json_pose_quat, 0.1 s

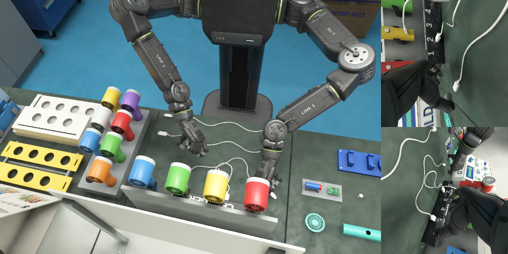R 613 -73 894, 62 -20 -76, 30 95 -1, 30, tips 13 10 91, 13 69 91, 6 36 62, -8 33 55, -18 33 50. L 663 196 829, 40 50 -77, -78 63 0, 27, tips 12 -12 90, 13 -67 91, 6 -37 62, -8 -33 56, -18 -33 49. Base. Camera 1002 109 1701, -51 -21 -83, -24 97 -10
{"right": {"position": [0.613, -0.073, 0.894], "rotation": [0.341, 0.144, 0.927, -0.056], "gripper": 0.030, "thumb": [0.013, 0.010, 0.091], "index": [0.013, 0.069, 0.091], "middle": [0.006, 0.036, 0.062], "ring": [-0.008, 0.033, 0.055], "little": [-0.018, 0.033, 0.050]}, "left": {"position": [0.663, 0.196, 0.829], "rotation": [0.309, -0.407, 0.847, 0.147], "gripper": 0.027, "thumb": [0.012, -0.012, 0.090], "index": [0.013, -0.067, 0.091], "middle": [0.006, -0.037, 0.062], "ring": [-0.008, -0.033, 0.056], "little": [-0.018, -0.033, 0.049]}, "base": [0.000, 0.000, 0.000]}

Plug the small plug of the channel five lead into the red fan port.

{"right": {"thumb": [0.013, 0.010, 0.090], "little": [-0.018, 0.033, 0.049]}, "left": {"position": [0.664, 0.198, 0.823], "rotation": [0.308, -0.411, 0.845, 0.148], "gripper": 0.024, "thumb": [0.013, -0.016, 0.090], "index": [0.013, -0.062, 0.091], "middle": [0.006, -0.036, 0.061], "little": [-0.017, -0.033, 0.050]}}
